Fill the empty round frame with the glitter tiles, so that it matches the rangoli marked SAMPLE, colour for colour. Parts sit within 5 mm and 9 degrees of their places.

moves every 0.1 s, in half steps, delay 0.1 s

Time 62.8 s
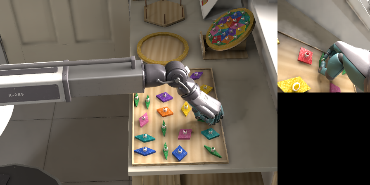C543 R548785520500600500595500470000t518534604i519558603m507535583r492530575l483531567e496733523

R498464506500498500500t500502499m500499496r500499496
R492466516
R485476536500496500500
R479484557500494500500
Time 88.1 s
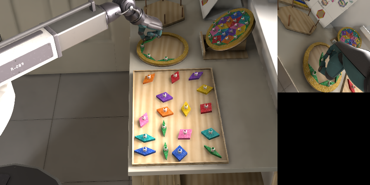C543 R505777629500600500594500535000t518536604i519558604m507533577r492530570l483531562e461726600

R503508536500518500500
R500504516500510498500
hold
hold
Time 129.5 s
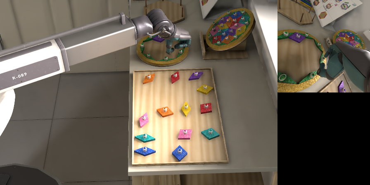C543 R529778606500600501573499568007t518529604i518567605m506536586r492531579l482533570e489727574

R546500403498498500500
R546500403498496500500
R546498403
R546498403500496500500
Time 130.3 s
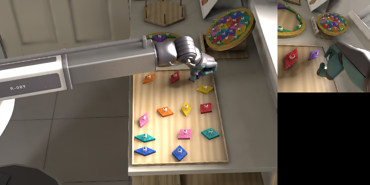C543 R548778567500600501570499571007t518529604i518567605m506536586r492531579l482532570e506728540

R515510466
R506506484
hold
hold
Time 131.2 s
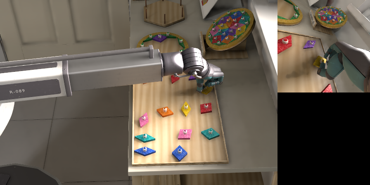C543 R551783559500600500569500573004t517531604i518564605m506536586r492531579l482532570e510731533

R500506498i501496499
Rt501502500i501496499
Rt500502500i500496499
Rt500502500i499500500
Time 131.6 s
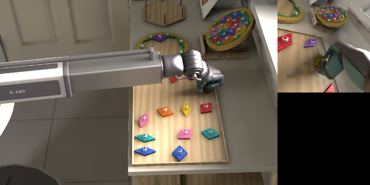C543 R551785559500600500569499573000t517534604i519560604m506536586r492531579l482532570e510733533

Rt500501499i500499499m500500499r500500498l500500499
Ri500498499m501499496r500499496l501499497
R500496498t501502499i501496499m501498496l501499496
R500484498m500498496r500499496l501499496
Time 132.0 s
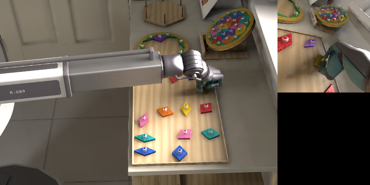C543 R551785559500600500569500573000t517535604i519559603m506535584r492531576l482532568e510733533

R500472500m500498496r500499496l501500497
R496466506498496500500m500499496r500499496l501500497
R490466516498492500500i500497498r500499496
R481474536500486500500t499502498m500500497r500499496
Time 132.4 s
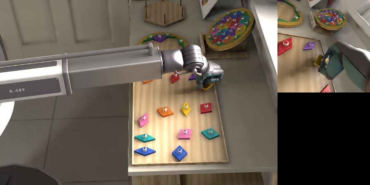C543 R551779560500600500567500574000t518535604i519558604m507533579r492530572l483531564e510729534

R471484557502480500500
R460492575500478500500
R450496589500478502500
R446498595500478502500
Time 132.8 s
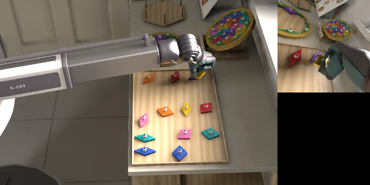C543 R544776573500600499556500583000t517536604i519559604m507534577r492529570l483531562e507726542

R446500597502478500500
R448500597502478500500
R450500593502478500500
R456502583500478500500
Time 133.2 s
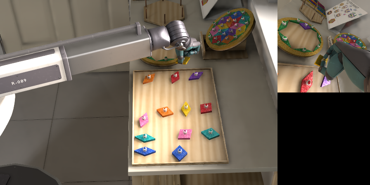C543 R533776594500600500543500590000t517536604i519559604m507534577r492529570l483531562e501726558

R462508569500478502500
R473510549502482502500
R483508530502486500500
R492502514
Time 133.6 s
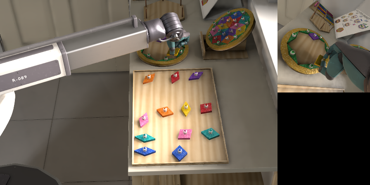C543 R526778608500600500529500596000t517536604i519559604m507534577r492529570l483531562e498727571

hold
hold
hold
R500510498
R500520498500498502500
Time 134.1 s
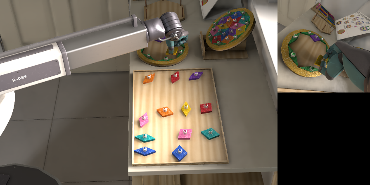C543 R525778609500600500527500596000t517536604i519559604m507534577r492529570l483531562e498727572

R500522498
R502518496
R502514496
R502510496
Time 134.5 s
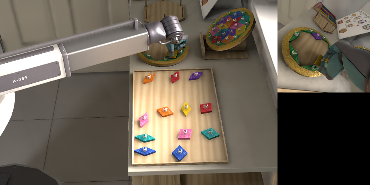C543 R525782609499600500526500596000t517536604i519559604m507534577r492529570l483531562e498731572

R502506496
R502504494
hold
hold
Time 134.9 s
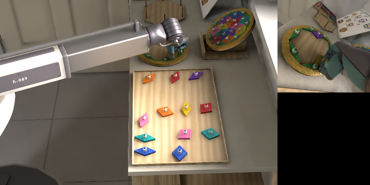C543 R525784608500600500526500596000t517536604i519559604m507534577r492529570l483531562e499732572

hold
R502498498t500501500i500498499r500500499
R502496498t501500500i500499500r500500499
Rt500499500i500501500r500500499
Rr499500500
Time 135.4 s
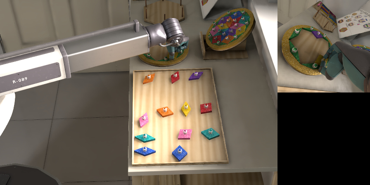C543 R525784608500600500526500596000t518536604i519559604m507534577r492529571l483531562e499732572

Rt500498500i500501500r499500500
Rt500498500i500501500r500500499
Rt500494501i499505501m500500501r501500500
R500496498t500495500i499507501m500501503r500501503l500500503
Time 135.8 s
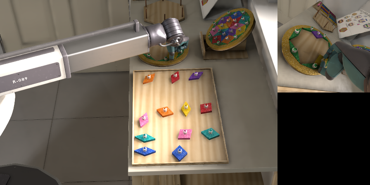C543 R525784608500600500526500596000t518533604i519561604m507534577r492529571l483531563e499732572

R500484498i499505501m500502504l499501506
R500472496500502500500m500502505r499501503l499501506
R500472490500506500500r500501503l500501505
R497478478500512500500m500501503r500501503
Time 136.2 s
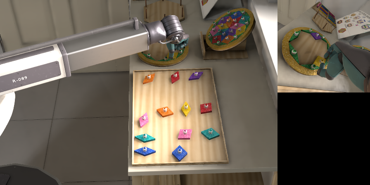C543 R525780608500600500527500596007t518529604i518566605m507535582r491530575l482532568e498729571

R495488458500520500500m500501503
R490494438500528500500l500501502
R488498416500532500500
R486500400500532500500m499500502
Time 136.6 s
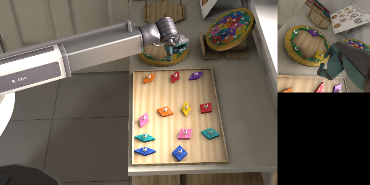C543 R524778598500600500543500590007t518529604i518566605m507536585r492531578l482532570e493727565

R485500392500532500500
R485500392500532500500
R485500392500532500500
R485500394498532500500
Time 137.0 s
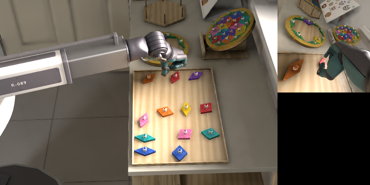C543 R520778576500600501563500578007t518529604i518566605m506536587r492531578l482532570e483727548

R485500392498532500500
R485500392498532500500
R485500392498532500500
R485500396500534500500
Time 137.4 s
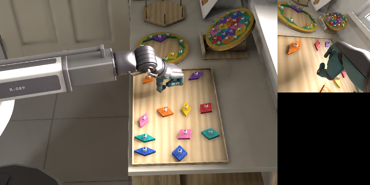C543 R517778554500600500579500561007t518529604i518566605m506536587r492531578l482532570e474727532

R486506406500532500500
R490514420498532500500
R493514442498526502500
R497510464498518500500
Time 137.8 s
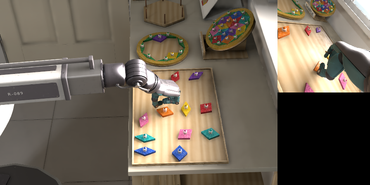C543 R514779536500600501591500541007t518529604i518566605m506536587r492531578l482532570e466728520

R500506482498510500500
hold
hold
hold
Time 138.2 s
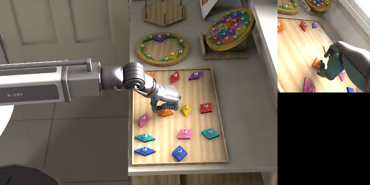C543 R514780532500600500594500535007t518529604i518566605m506536587r492531578l482532570e464730518

hold
R494502496
R488506494
R490514496
R498518498
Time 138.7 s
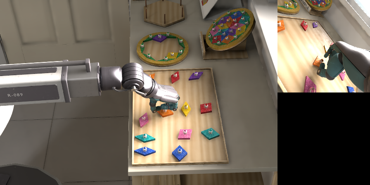C543 R512781532500600500594500535007t518529604i518566605m506536587r492531578l482532570e463730518

R502518498
R500514498
R500508498
hold
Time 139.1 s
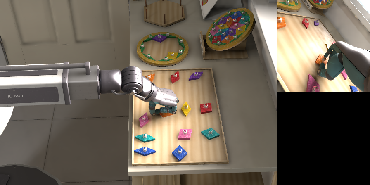C543 R512784532500600500594500535007t518529604i518566605m506536587r492531578l482532570e463733518

hold
hold
Rt500504500i501497500
Rt500505500i501495500
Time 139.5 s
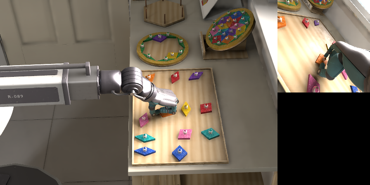C543 R512785532500600500594500535007t518529604i518566605m506536587r492531578l482532570e463733518

hold
Rt500503500i500495499
Ri500495499
Rt500502500i501495499
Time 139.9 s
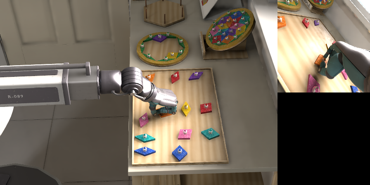C543 R512785532500600500594500535000t518534604i519561605m506536587r492531578l482532570e463733518

Rt500501500i500499500
Rt500501498i500498498m500500499r500499498l501500499
Rm501498496r500499496l501499496
Rt500503498i501496498
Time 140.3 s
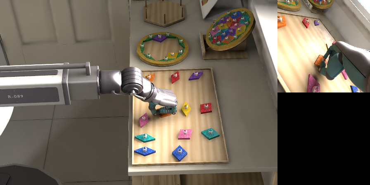C543 R512785532500600500594500535000t518534604i519559604m506536586r492531578l482532570e463733518

Rm500498496r500499496l501499496
Rm500499496r500499496l501499496
Rm500499496r500499496l501500497
R500492498t500501499m500499496r500499496
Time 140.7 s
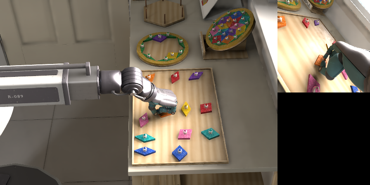C543 R512785532500600500594500535000t518536604i519558604m506534582r492530573l483531565e463733518

R500478498
R500468502500504500500
R500466508500508500500
R500470520502518500500
